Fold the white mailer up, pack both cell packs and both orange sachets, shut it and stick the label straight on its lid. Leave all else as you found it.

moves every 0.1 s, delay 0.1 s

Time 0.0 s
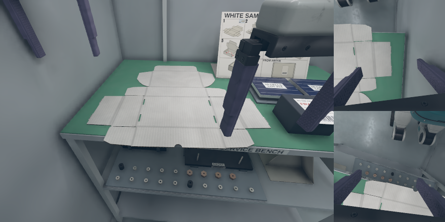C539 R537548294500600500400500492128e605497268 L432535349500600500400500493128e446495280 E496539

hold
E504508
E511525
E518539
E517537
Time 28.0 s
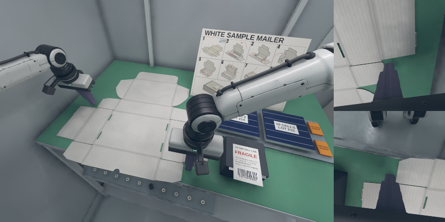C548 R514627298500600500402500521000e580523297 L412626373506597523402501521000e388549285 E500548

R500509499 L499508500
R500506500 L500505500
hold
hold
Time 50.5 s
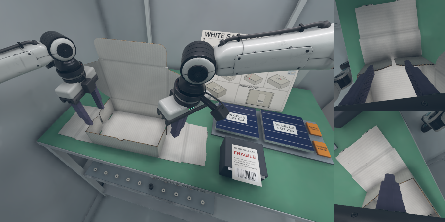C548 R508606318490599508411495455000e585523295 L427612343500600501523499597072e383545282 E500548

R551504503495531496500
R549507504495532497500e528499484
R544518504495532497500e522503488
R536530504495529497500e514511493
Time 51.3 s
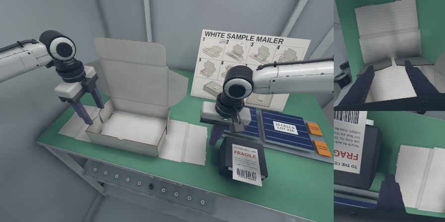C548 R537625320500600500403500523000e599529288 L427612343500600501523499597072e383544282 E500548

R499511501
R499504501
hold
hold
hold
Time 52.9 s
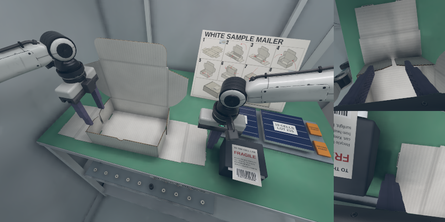C548 R536631321500600501403499523000e598534290 L427612343500600501523499597072e383544282 E500548

R494498502
R496494502
R495488502
R494482502
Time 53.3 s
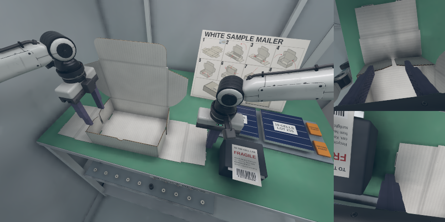C548 R535630321500600500403500523000e597533291 L427612343500600501523499597072e383544282 E500548

R490476503
R486473504
R481473505
R480476506500500501520
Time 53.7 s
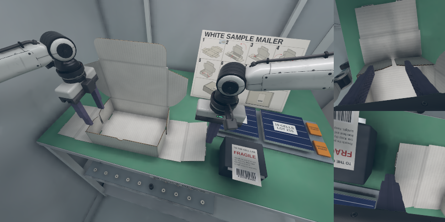C548 R532619322501600500403501523000e595528291 L427612343499600501523499597072e383544282 E500548

R493478503500500503500
R508481499501500505500e519490486
R511489498e517493488
hold
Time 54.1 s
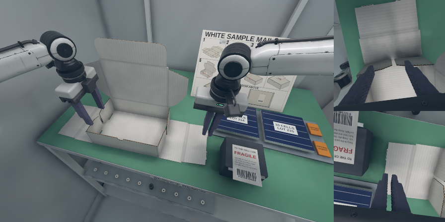C548 R531610322497600501403497523019e598524289 L428612343500600501523499597071e383544282 E500548

hold
hold
hold
hold
R497520502501500503528
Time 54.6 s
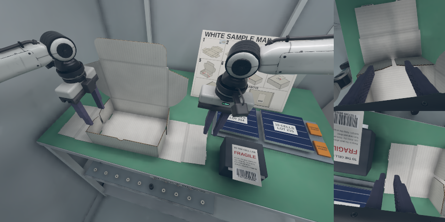C548 R532609321496600501403496523020e599524288 L427612343500600501523499597072e383544282 E500548

R495540503501500506500
R493547503501500507500
R491543504502500508500e503523500
R489527503502500506500
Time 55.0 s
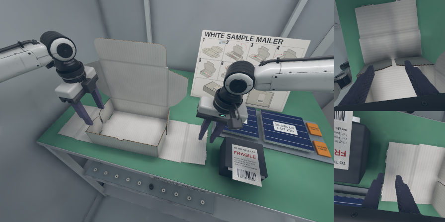C548 R530623322489599502403489523039e600532288 L427612343500600501523499597072e383544282 E500548

R489508504501500504500
R490493504
R491486503
R486483504501500502500
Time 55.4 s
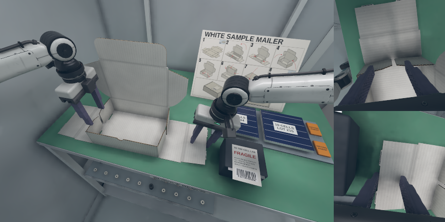C548 R526628323483599504404483523049e600536289 L427612343500600501523499597072e383544282 E500548

R482484505
R479488506501499503500 L500512499
R478491506501500504471
R481495504
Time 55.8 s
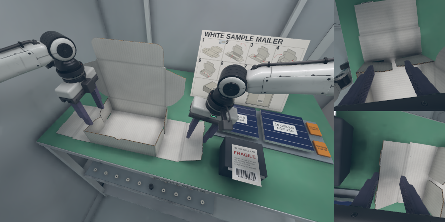C548 R521622324482598504404482522049e597533290 L427612344499600501523499597072e383544282 E500548

R484497503500500502460
R490500502500499502460
R493501501500499502464
R497502501500500501500
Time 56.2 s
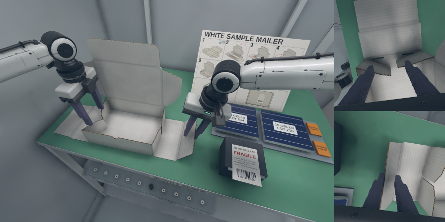C548 R516620325480598505405480522014e595533292 L427613343499600500523500597072e383544283 E500548

R504503499
R505494500498501495500
R499481501498500492500e484481507
R490472503498500491500
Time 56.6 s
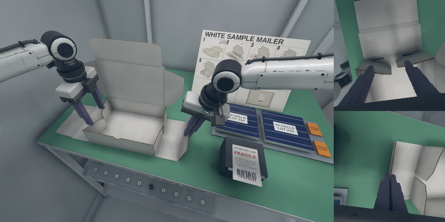C548 R514617326477597506405477522002e595533292 L428612343500600500523500597072e383544283 E500548

R483472504497500490500
R474475507498500491500
R467480508498500493500
R464487509499500494500
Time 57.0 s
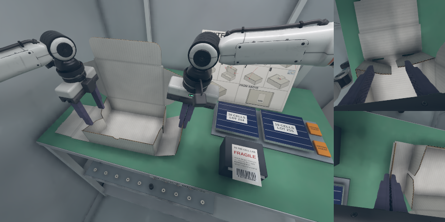C548 R507605327492600502403492522002e580524297 L428612343500600500523500597072e383544283 E500548

R462494509499500497500 L498512500500500500500
R472501507 L498512500
hold
hold
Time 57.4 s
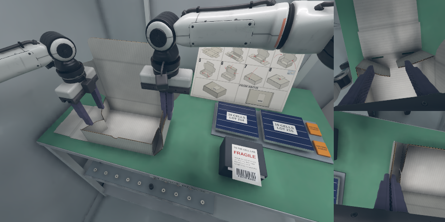C548 R496599330503600499403503522002e561521301 L427612344500600501523499597072e383544283 E500548

hold
R494510502501500503500
hold
R493508502501501503500 L496511500
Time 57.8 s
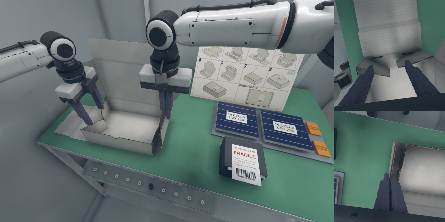C548 R496599330502600499403503522002e561521301 L427612344500600501523499597072e383544283 E500548

R490506502 L492511500
R487505503 L489511501
R485505503e494498500 L487512501
R486505503e495500500 L487512501
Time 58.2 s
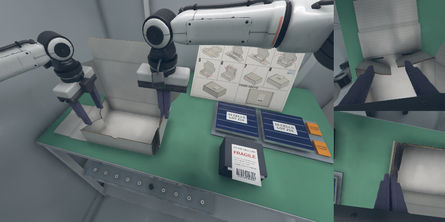C548 R493598331502600499403502523002e558520301 L425612344501600501523499597072e382544282 E500548

R488506503e496503501 L487513500
R491507502
L494513498
hold
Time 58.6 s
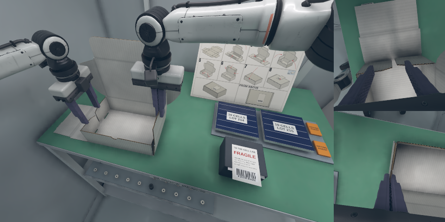C548 R490597332501600500403501523002e556521301 L423612345501600501522499598072e381544281 E500548

hold
R499501501500500500500
hold
hold
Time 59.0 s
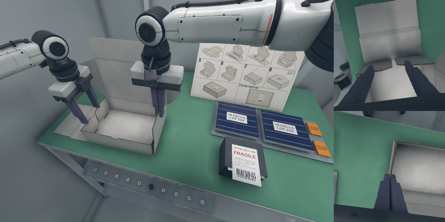C548 R490597331501600500403501522002e556521300 L422612344501600501522499597072e381544281 E500548

hold
hold
R499501501500500500500 L496510497
hold
hold
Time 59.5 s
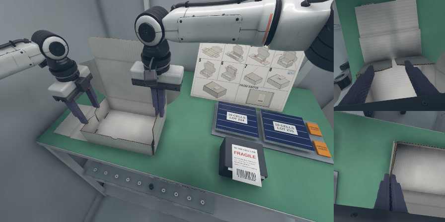C548 R490597331502600499403502522002e556521300 L422612344501600501522499597072e381544281 E500548

L497511498
R499501501500500500518
hold
hold
hold
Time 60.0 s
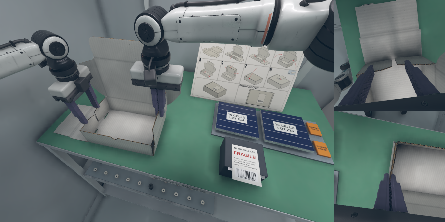C548 R490597331502600499403502522002e556521300 L422612344501600501522499598072e381544281 E500548

hold
hold
R502498500500501502527
R519492496501501504500
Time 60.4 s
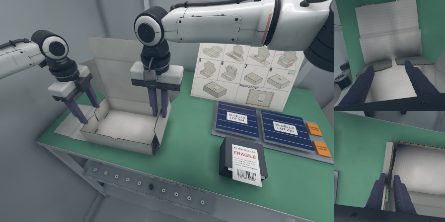C548 R490597331502600500403502522020e556521300 L422612344500600501522499597072e381544281 E500548

R539488491502501505500
R549490488501500506500
R551496488501500506500e564498480
R551505488501500506500e562504475
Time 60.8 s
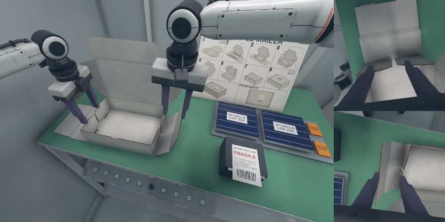C548 R504593328494600502403494523047e577519297 L422612344501600501522499597072e381544281 E500548

R550515488500500506500e558513473
R543529490500500506500e548520474
R529540493501500506500
R502541500501500506500
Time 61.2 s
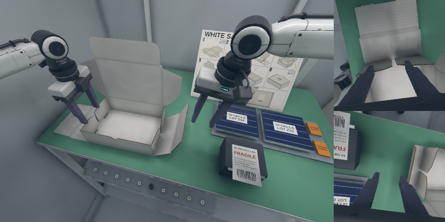C548 R525600323484599504404483523047e602523285 L422612344501600501522499597072e381544281 E500548

R476537506501500506500
R462529510501500506500
R460518510502500507500e480512516
R465502509502500508500e487505510
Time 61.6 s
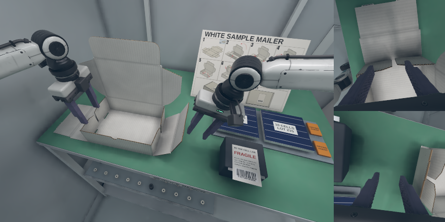C548 R519616324474596506406473523047e602533287 L422612344501600501522499597072e381544281 E500548

R471489508502500508500
R472485508502500506500
R471488508501500505500
R468492508501500504500
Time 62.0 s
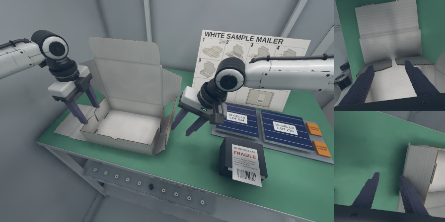C548 R505613327464593509410463521047e596535291 L422612344500600501522499597072e381544281 E500548

R468497508
R472501507
R477503506500500498500e476496510
R475503506499500495500
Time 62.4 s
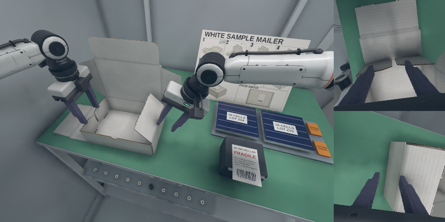C548 R492612331462592509411461521046e584534297 L421612344500600501522499597072e381544281 E500548

R473502506498500492500
R480502504
hold
hold
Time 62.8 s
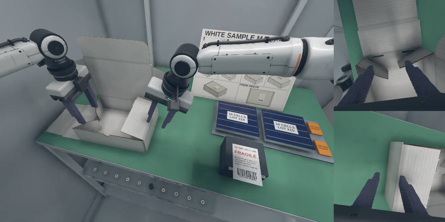C548 R485610333470595508408469522046e574532300 L421611344499600501523500597073e381544281 E500548

L503509500500500499500
R497506500 L503510500
L503514500
R496506500 L503518500
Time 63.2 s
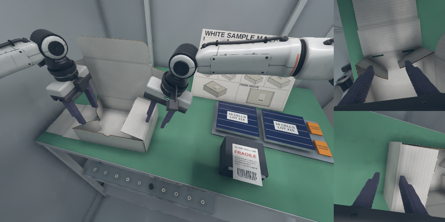C548 R485610333469595508408468522046e574532300 L421612344499600501523500597073e381544281 E500548

R493505501499499499500 L503519500
R489505503499498499500
R485505504
R484506504
